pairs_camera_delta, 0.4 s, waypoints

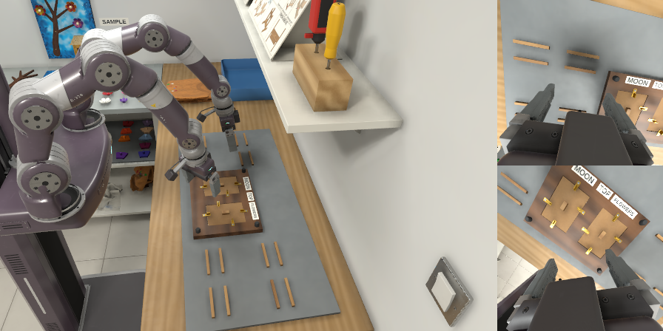R -141 58 1146, 6 63 77, 83 40 -39, 94. L -66 -95 1397, 14 76 63, 17 61 -77, 94. Base. Camera 1709, 3 -78 -62

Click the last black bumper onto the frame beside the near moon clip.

R: position x=+31 y=+52 z=-93 rotation rx=-7.1 ry=+18.3 rz=+20.4 grip=+1 | L: position x=+0 y=+0 z=+0 | base forward=+0 left=+0 turn_left=+0.0
